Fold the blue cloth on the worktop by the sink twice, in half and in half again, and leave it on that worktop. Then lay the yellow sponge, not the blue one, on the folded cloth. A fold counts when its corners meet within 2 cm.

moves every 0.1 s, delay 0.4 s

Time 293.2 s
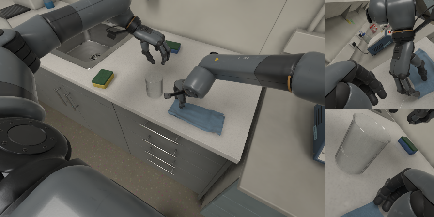C552 R518630362500600500486500599036t517520623i526573625m506573624r487540566e572536281 L497599388523597493406524525027t517475624i526431625m506431625r487460566e419550326

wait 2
R501501500
R501504502
R501505502
R500505501
R500504500
R500503500
hold
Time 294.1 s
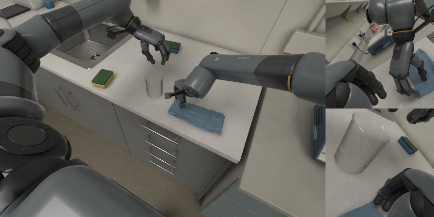C552 R518631363500600500486500599036t517520623i526573625m506573624r487540566e571537281 L497599388523597493406524525027t517475624i526431625m506431625r487460566e419550326

hold
hold
Rt501501500
R500503499i500501500
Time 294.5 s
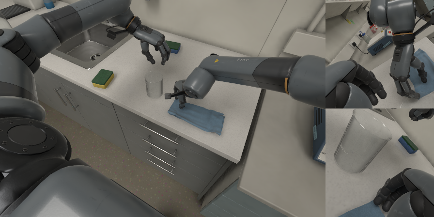C552 R518632364500600500486500599036t517520623i526573625m506573624r487540566e571538281 L497599388523597494406524525027t517475624i526431625m506431625r487460566e419550326

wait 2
Rt500505500i500495500m500496500
Rt500504500
Rt500504500m500496500
Rt500504500i500497500m500497500
Rt501509498i500496499m500496499r500500499
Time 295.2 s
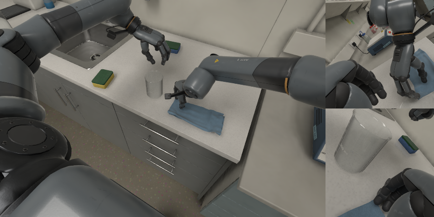C552 R518632363500600500486500599036t517521623i526573625m506573624r487540566e571538281 L497599388523597494406524525027t517475624i526431625m506431625r487460566e419550326

Rt502519495i499491497m500492497r500500497
Rt503523493i499488497m500489496
R500502500t502514496i499492498m500493498r500500497
Rt500503500i500497500m500497500r500500497
